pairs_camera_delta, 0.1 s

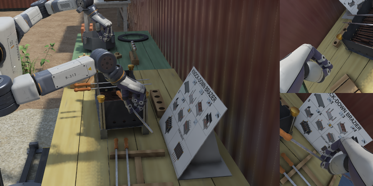R -23 56 1177, 1 92 39, 92 -16 36, 3, tips 15 38 125, 24 56 126, 6 56 126, -10 42 58, -22 42 52. L -188 -282 1778, 2 92 39, -95 -10 29, 0, tips 14 -43 122, 23 -49 125, 5 -51 125, -10 -42 60, -21 -40 55. Base. Camera 732, -2 -92 -39

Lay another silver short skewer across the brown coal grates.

R: position x=-8 y=-28 z=+21 rotation rx=+0.0 ry=-8.7 rz=-3.6 grip=-3 thumb thumb_x=+1 thumb_y=+10 thumb_z=-3 index index_x=-1 index_y=-4 index_z=-2 middle middle_x=+0 middle_y=-5 middle_z=-2 ring ring_x=+0 ring_y=+0 ring_z=+0 little little_x=+1 little_y=-1 little_z=+0 | L: position x=+0 y=+0 z=+0 thumb thumb_x=+0 thumb_y=+0 thumb_z=+0 index index_x=+0 index_y=+1 index_z=-1 middle middle_x=+0 middle_y=+1 middle_z=-1 little little_x=+1 little_y=+0 little_z=-1 | base forward=+0 left=+0 turn_left=+0.0
